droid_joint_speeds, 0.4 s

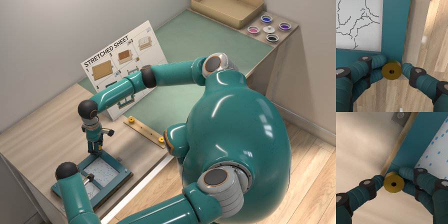R joints 62 33 -49 86 -118 99 149, 488 -117 847, 0 0 -100, 8 100 0, 21, tips 0 -19 145, 12 18 147, -12 20 145. L joints 78 48 -77 90 -98 79 -154, 484 158 850, 1 2 -100, -84 55 0, 21, tips 0 21 145, 12 -16 146, -12 -19 146. Torso joints 486. Base. Camera 101 682 1990, 8 -66 -74, -100 -10 -2

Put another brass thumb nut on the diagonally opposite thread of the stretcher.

[0.15, 0.11, -0.26, 0.00, 0.21, -0.19, -1.93, 0.79, 0.000, -0.008, 0.000, 0.000, 0.005, 0.000, 0.000, 0.006, 0.001, -0.07, -0.02, 0.10, 0.00, -0.07, 0.06, 2.05, 0.77, 0.000, 0.004, 0.000, 0.000, -0.016, 0.000, 0.000, -0.006, 0.000, 0.000, 0.000, 0.000, 0.000]
